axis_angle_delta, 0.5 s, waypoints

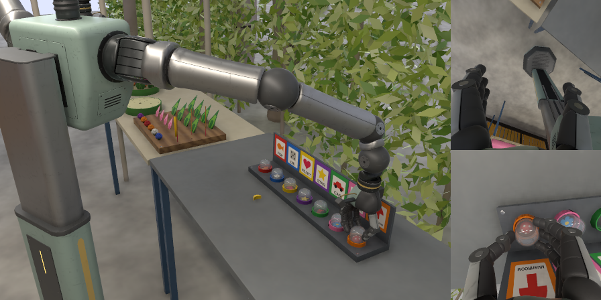R 348 -750 61, 1 5 -100, 50 87 5, 37, tips 0 -26 145, 23 20 146, 0 29 147, -23 21 146. L 299 261 460, -1 -1 -100, 1 -100 1, 126, tips 0 76 145, 23 -74 147, 0 -74 147, -23 -74 147. Base. Camera -659 -998 780, 74 52 -43, 57 -82 -2

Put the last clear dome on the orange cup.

right position: 0.0 0.0 0.0; rotation: 0.03 0.53 -0.85 1.1; gripper: 4.2; thumb: 0.0 -0.2 0.0; index: 0.0 0.2 0.0; middle: 0.0 0.2 0.0; ring: 0.0 0.2 0.0
left position: 0.0 0.0 0.0
base: 0.0 0.0 0.0
